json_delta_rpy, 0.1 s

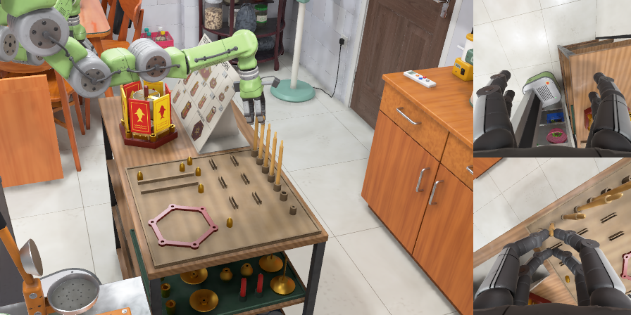R 697 -245 176, 15 -14 -98, -70 -71 0, 4, tips 18 -11 147, 18 9 147, -18 7 147, -18 -6 147. L 373 467 169, 0 0 -100, 89 -46 0, 126, tips 18 74 147, 18 -74 147, -18 -74 147, -18 74 147. Base. Camera -231 -1422 1028, 49 67 -56, 82 -56 4

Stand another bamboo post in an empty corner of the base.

{"right": {"grip": 0.00, "thumb": {"thumb_x": 0.0, "thumb_y": 4.6, "thumb_z": -2.2}, "index": {"index_x": 0.0, "index_y": -6.4, "index_z": -3.2}, "middle": {"middle_x": 0.0, "middle_y": -6.4, "middle_z": -3.0}, "ring": {"ring_x": 0.0, "ring_y": 6.4, "ring_z": -3.0}}}
